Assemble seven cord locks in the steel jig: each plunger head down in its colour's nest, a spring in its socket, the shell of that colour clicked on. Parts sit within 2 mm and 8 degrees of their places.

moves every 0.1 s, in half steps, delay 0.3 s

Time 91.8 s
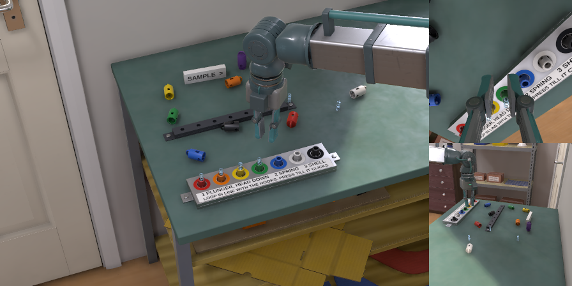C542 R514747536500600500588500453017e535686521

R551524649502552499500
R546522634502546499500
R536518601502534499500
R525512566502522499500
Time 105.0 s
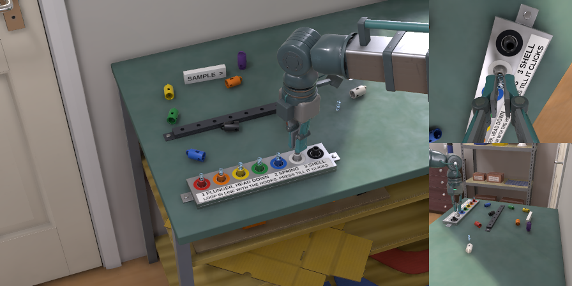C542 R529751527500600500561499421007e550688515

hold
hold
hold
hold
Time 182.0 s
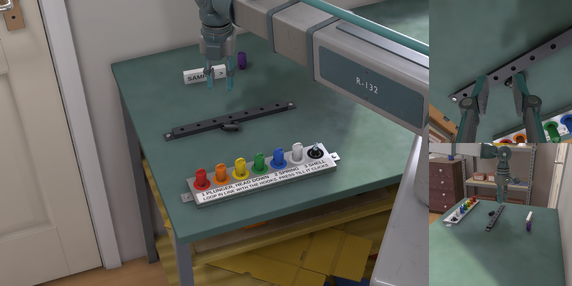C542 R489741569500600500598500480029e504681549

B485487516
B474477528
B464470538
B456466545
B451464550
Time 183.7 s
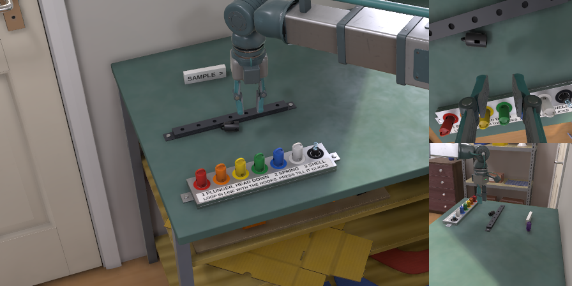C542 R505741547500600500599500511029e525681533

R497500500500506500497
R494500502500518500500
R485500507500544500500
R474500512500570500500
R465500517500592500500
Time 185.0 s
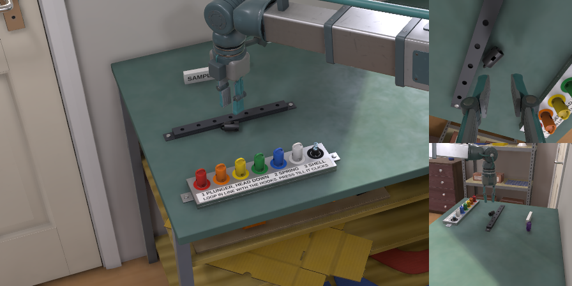C542 R495743552500600500564500423026e515683538

R482522507500552500500
hold
hold
hold
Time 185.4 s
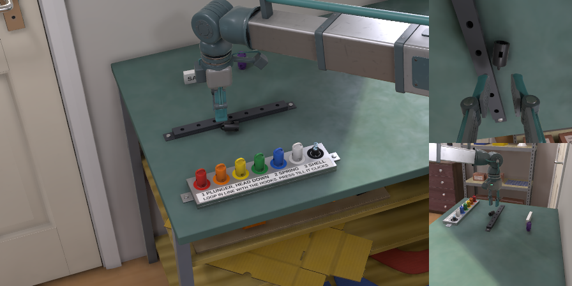C542 R488750555500600500511500401026e508689541

hold
hold
R498510501501500502487
R498522504500502503500
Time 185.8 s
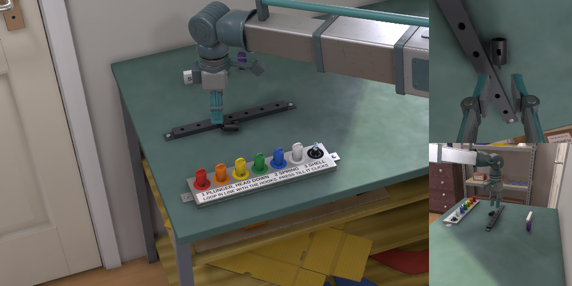C542 R487752556500600500499500400026e507691541

R500530503
R500532503
R500526500
R500522500
hold
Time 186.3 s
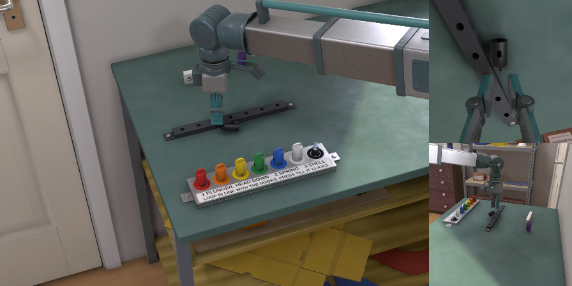C542 R487754556499600500499500400013e508693542

hold
hold
hold
R500500500500500500487
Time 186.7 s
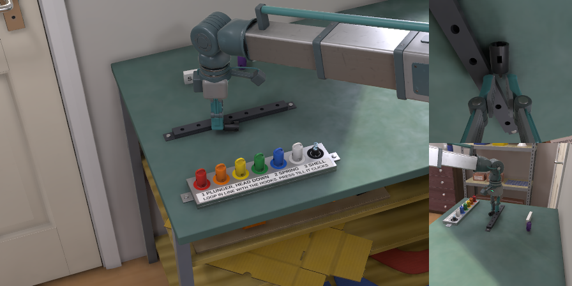C542 R487758556499600500498500400013e508696542

hold
hold
hold
hold
hold
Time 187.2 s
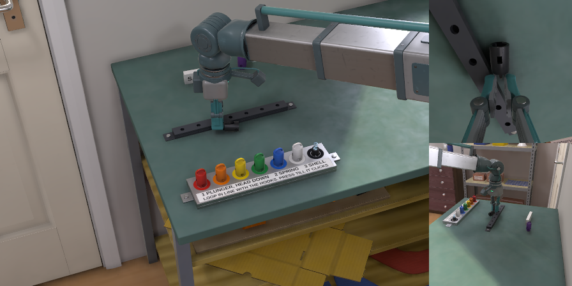C542 R487759556499600500498500400005e508696542

R499496498
R500488497500498500500
R506484479500486500500
R514486451500470500500
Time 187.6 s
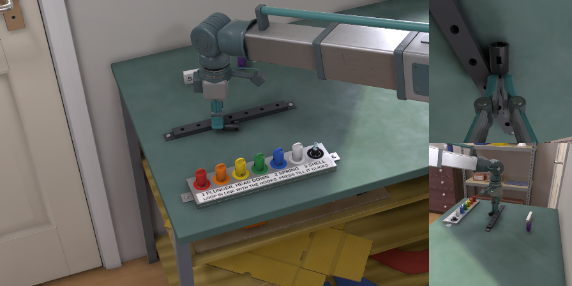C542 R487759556499600500498500400003e508696542

R518494435500460500500
R518506435500460500500
R512512450500470500500
R508510472500482500500
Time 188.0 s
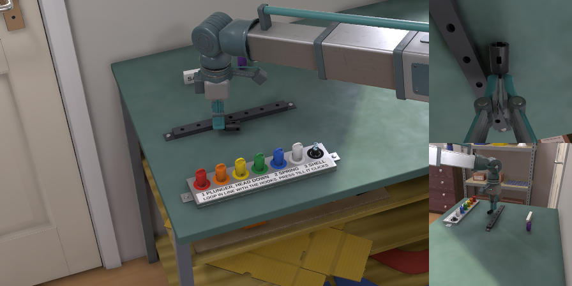C542 R488756552499600500508500400003e509695539

hold
R500502497
hold
hold
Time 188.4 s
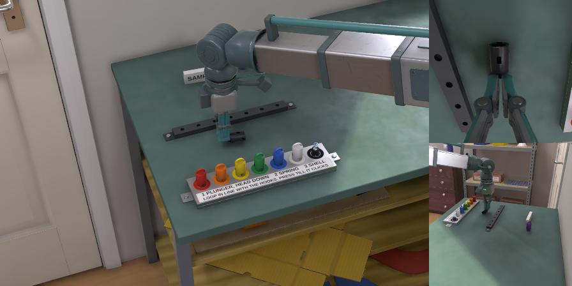C542 R490758544499600500524500403003e511695531

hold
R500502500
R500504500
hold
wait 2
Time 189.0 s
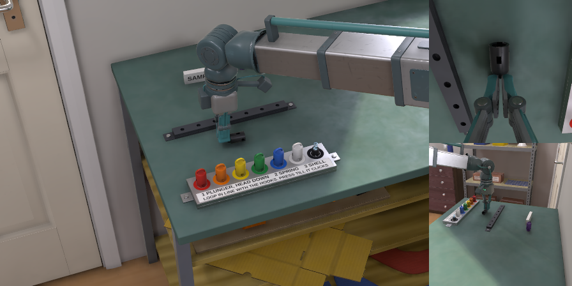C542 R490758544499600500525500403003e511696531

R500500500500500500523
hold
hold
hold
hold
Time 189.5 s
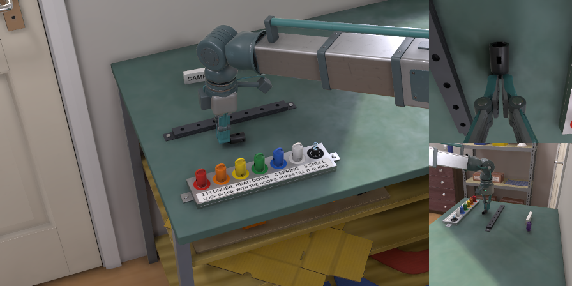C542 R490758544499600500525500403003e511696531

hold
hold
R500494500
R500484500500500497500
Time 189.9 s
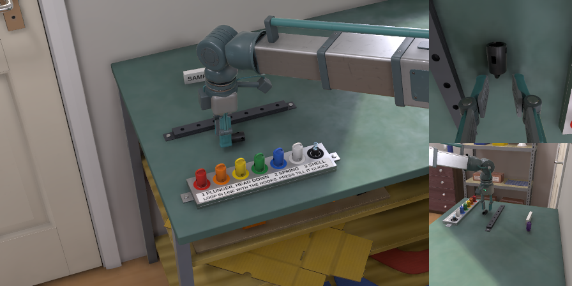C542 R490758544499600500525500403029e511696531

R503472500504500486500
R504466502508500472500
R507474502511500454500
R511486504515500440500
R514496504518500429500
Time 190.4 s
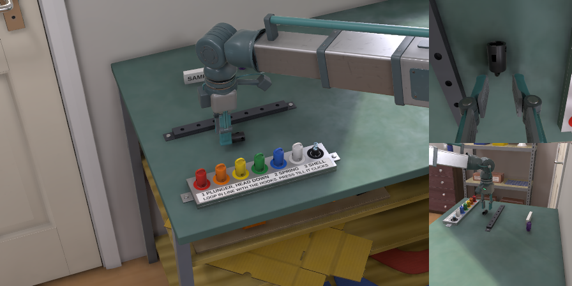C542 R491756544501600500525500403029e511694531

R515500503520500425500
R515502503519502426500
R513502502517502433500
R508502503514500449500
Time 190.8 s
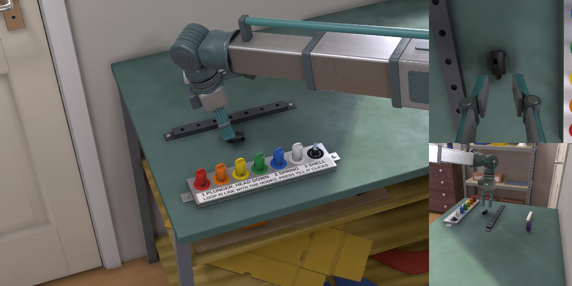C542 R492753544530595508525500403029e497694528

R506502500508500467500
hold
R502500499501500492500
hold
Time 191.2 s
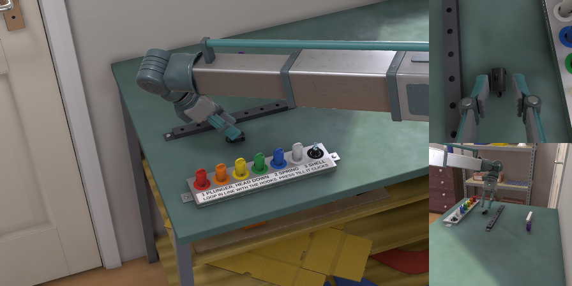C542 R494754545563576516524500403029e481704525

hold
hold
R498512504500500506500
R498522507499502508500
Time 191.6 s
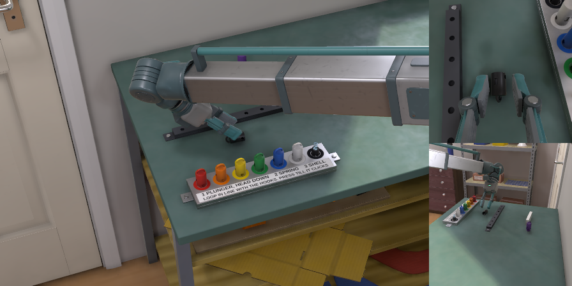C542 R495754545569571517525500403029e478707525

R498530507
R501532504
R500528500500500503500
R500522500
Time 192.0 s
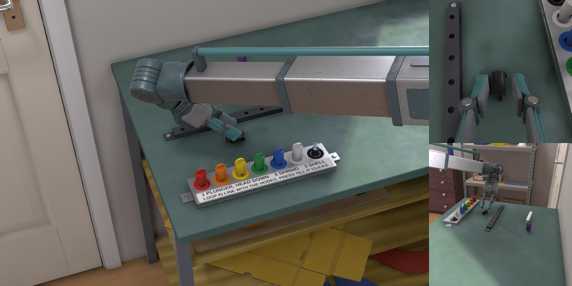C542 R495755545567572517524500403029e478708525

R500514500
hold
hold
hold
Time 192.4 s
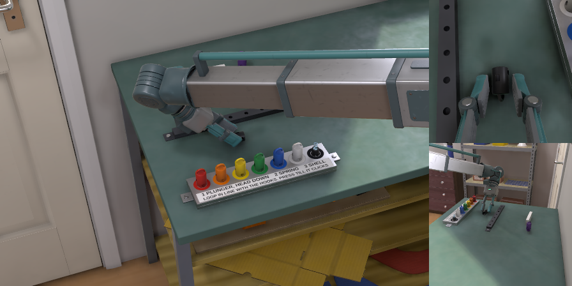C542 R495760546566573516524500403029e479711526

hold
R500500500500500500471
hold
hold
hold
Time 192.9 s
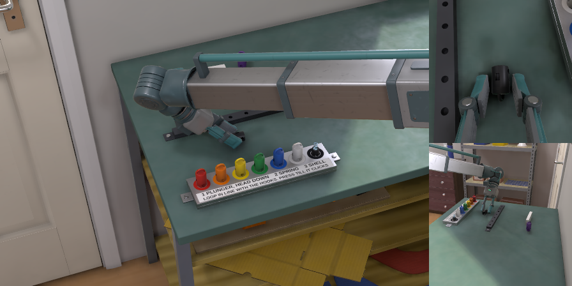C542 R495761546566573517524500403029e479712526

hold
hold
R500496500
R500492500
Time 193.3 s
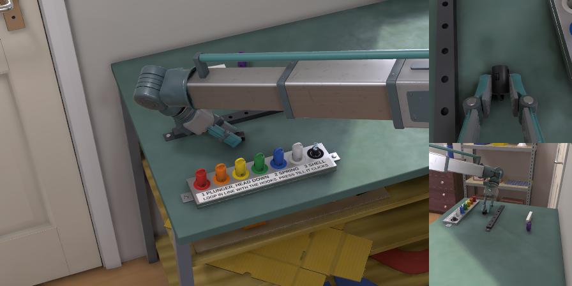C542 R495761546566573517524500403021e479712526

R500476500501500507500
R500452497503502519500
R503430495504504536500
R506414492504508551500
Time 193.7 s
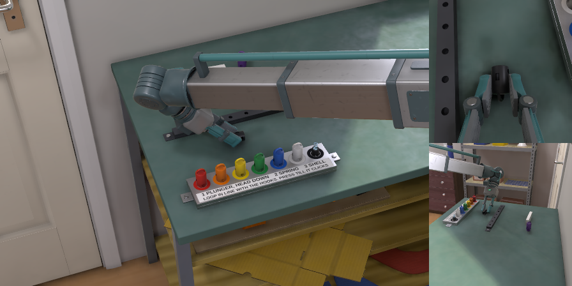C542 R495760546566573517524500403021e479712526

R509414492505510564500
R509428492506512571500
R509450492506512574500
R508470491504512575500
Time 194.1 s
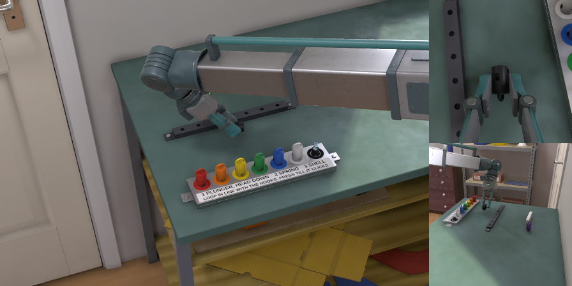C542 R495751545554583517522506403021e486698525

R508486491501514575500
R508494491498514575500
R508500491497514576500
R508502491497514576500
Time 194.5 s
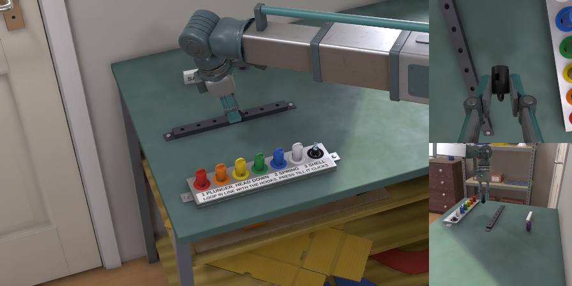C542 R496741544518597517511515402021e508683522

R508502491494512576500
R508502491493512575500
R506502492491510573500
R508502494490510569500
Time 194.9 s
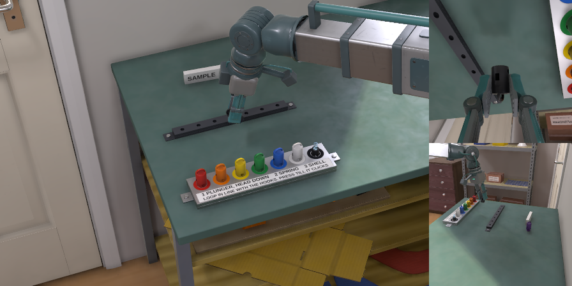C542 R497741542477596516496515401021e531682520

R506502495491508557500
R506502498494506539500
R503500500497504524500
hold
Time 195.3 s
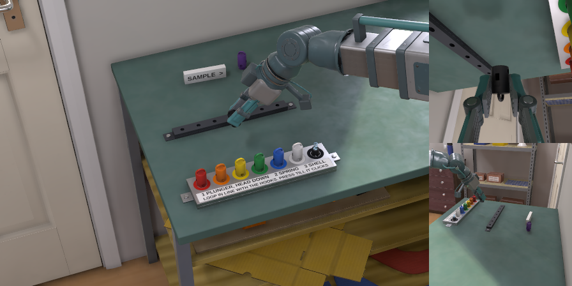C542 R498741541441580514486506401021e551690518

R500500500
hold
hold
hold
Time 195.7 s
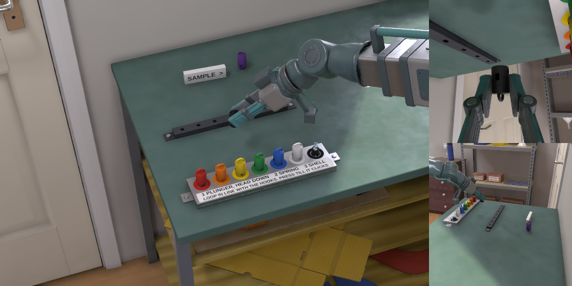C542 R499741540428568514482501402021e558695517

B498499501
B489495505
B476490511
B463484516
B453480521
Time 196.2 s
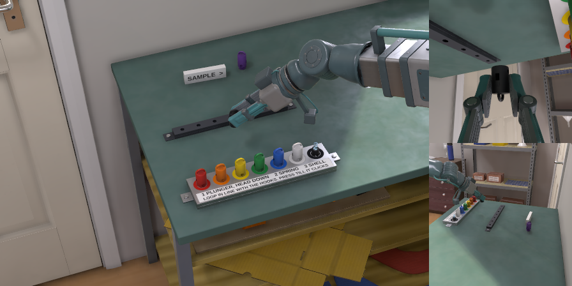C542 R499741540428568513482500402021e559695517

B445478524
B441478525
B441479525
B445481524
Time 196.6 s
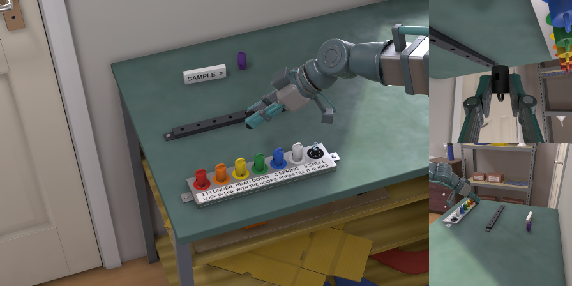C542 R510742539427568510486500401021e570695518

B451484522
B459488518
B471492512
B485496506
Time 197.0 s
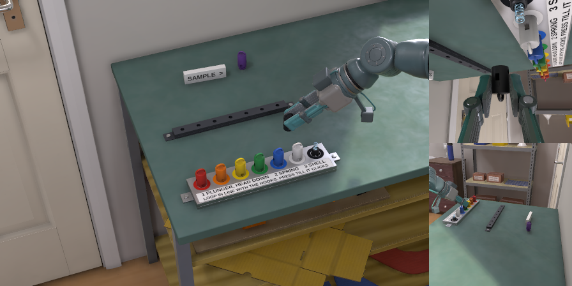C542 R529741536427568505494500400021e591695520

hold
hold
hold
hold
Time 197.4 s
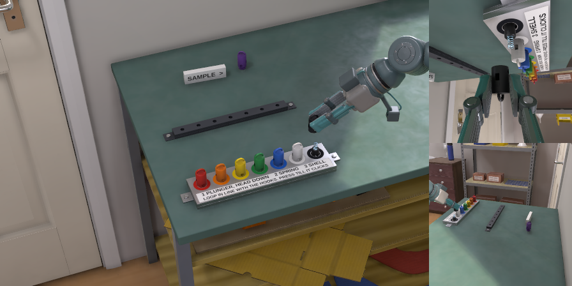C542 R540741534426568502498500400021e602695520

hold
hold
R500500497
R503502495
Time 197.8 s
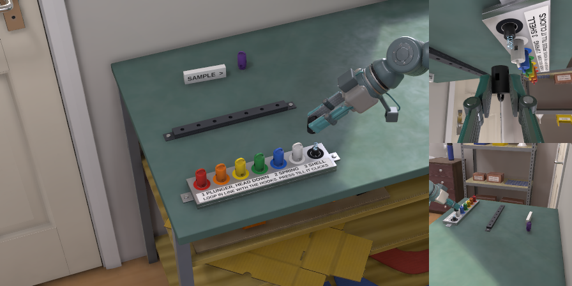C542 R540741534427568502498500400021e602695520

R507510486
R510518481
R510524481
R508524485
R505518490
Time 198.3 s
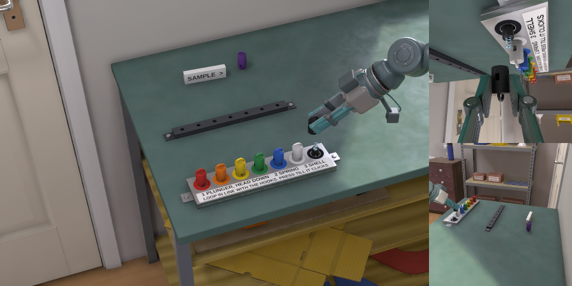C542 R540742533427568502498500400021e602696520

R502510496499500498500
hold
hold
R500500500
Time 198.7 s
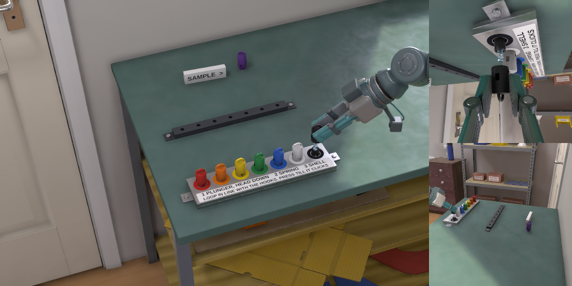C542 R541745530426568502498500400021e604698517

hold
R500504500
R500514500501498502500
R500526500
R500532500500498503500
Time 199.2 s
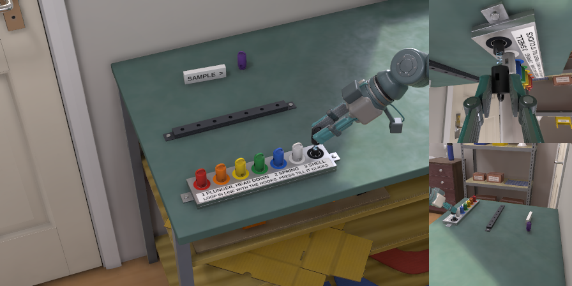C542 R541746530427568502498500400021e603699518

R500534500
R500530500
R500526500
R500520500
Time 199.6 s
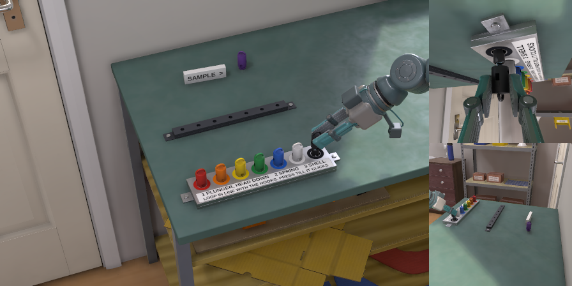C542 R541750530426567501499500400021e604702518

hold
R500506500
hold
hold
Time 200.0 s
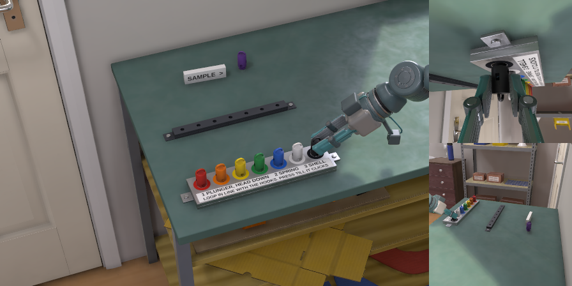C542 R541754530426567501499500400021e603705518

hold
R500502500500500500510
R500502500500500500507
hold
hold
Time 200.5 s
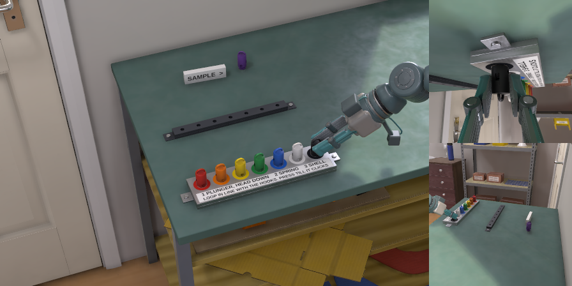C542 R542754530426567501499500400021e603706518

R500498500
R500492500
R500484500502498496500
R499464498504496486500
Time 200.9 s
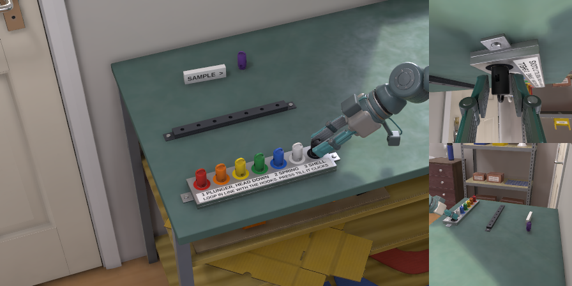C542 R541754530426567501499500400028e603706518

R496448498507490471500
R494446500511484451500
R494456502515478435500
R494474505516474423500
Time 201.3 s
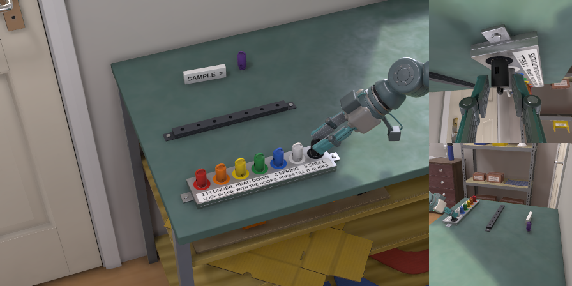C542 R541751530429570501500501400028e603704518

R494488505515472419500
R494500505511472420500
R494506502507474425500
R494508500504478444500
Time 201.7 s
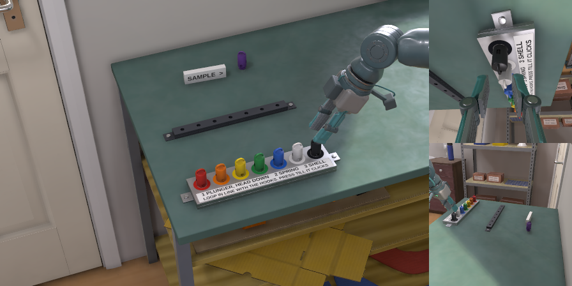C542 R540744530457590499514506401028e589689519

R497506500500486463500
R499504498500492482500
hold
hold
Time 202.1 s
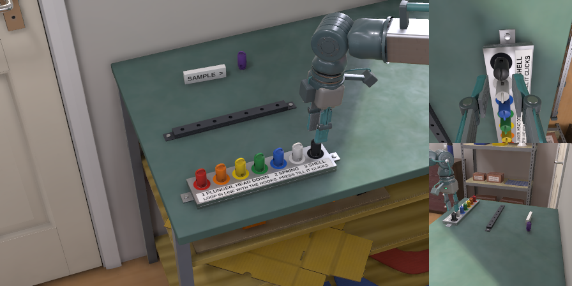C542 R539745530495600500530502405028e567684520

hold
hold
hold
hold
R498502501
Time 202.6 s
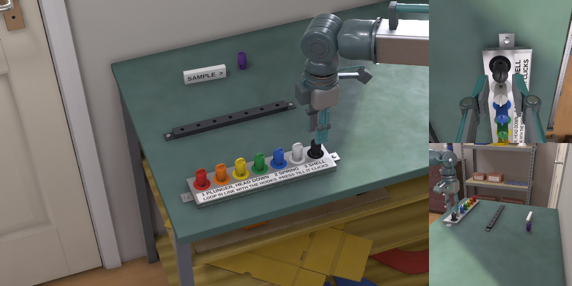C542 R539746530500600500532500405028e562685521

hold
hold
hold
R499500498500500500472
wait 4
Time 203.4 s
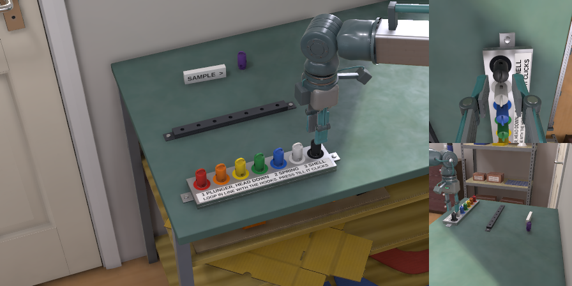C542 R539746530500600500532500405028e562685521

hold
hold
R500506500
R500512500
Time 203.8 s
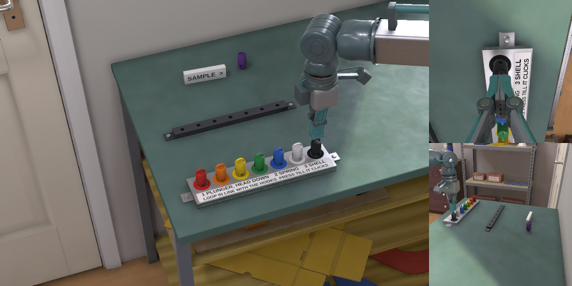C542 R539746530500600500532500405000e562685521

R500516500
R500516500
R501522502
R501526502
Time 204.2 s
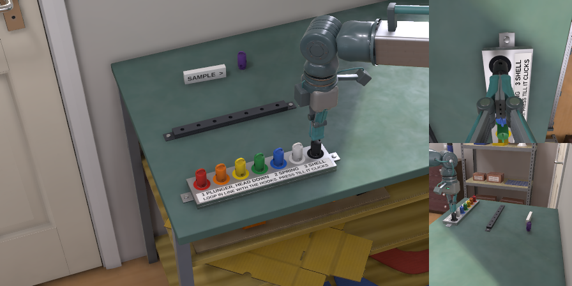C542 R539747530500600500532500405000e562686521

R500528500
hold
hold
hold
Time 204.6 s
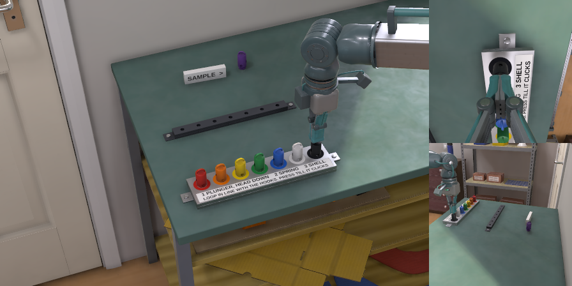C542 R539748530499600500532500405000e562687521

R500534500
R500540500
hold
R500538500
R500522500
R500504500
R500500500
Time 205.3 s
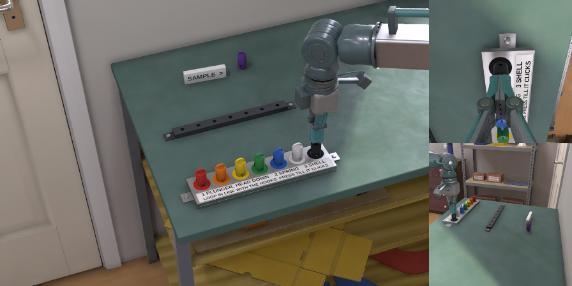C542 R539748530499600501532501405000e562687521

hold
hold
hold
R500492500
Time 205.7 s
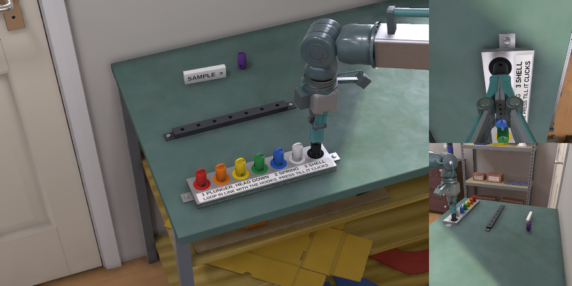C542 R539748530500600500532500405000e562687521

R497486500
R482482494
R463486487
R448494482
R443504483
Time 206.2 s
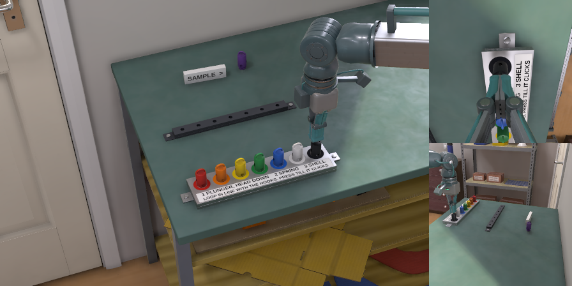C542 R539747530500600500532500405000e562686521

R457512487
R476520494
R493528498
R500532500
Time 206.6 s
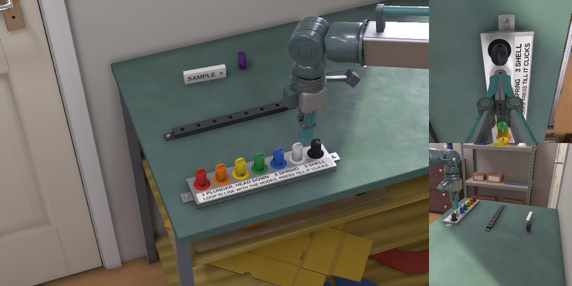C542 R532746528500600500532500405000e555685519

R502534499
R500542500
R500542500
R500538500
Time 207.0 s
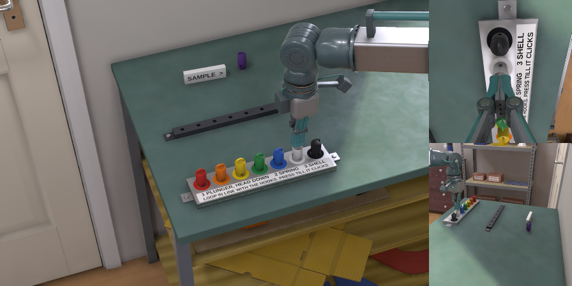C542 R529748527500600500532500405000e552687518

R500522500
R500504500
R500500500
hold
